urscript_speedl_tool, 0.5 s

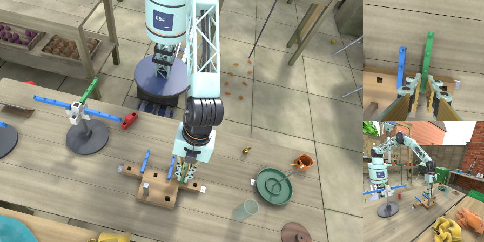R 108 826 301, -4 98 -18, 98 0 -21, 11. Base. Camera 1679, 10 83 55, 99 -12 0

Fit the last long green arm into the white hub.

speedl(in_tool([-0.006, 0.000, -0.034, 0.00, 0.00, 0.00]), a=5)
rq_move(255)
set_base([0.000, 0.000, 0.000])
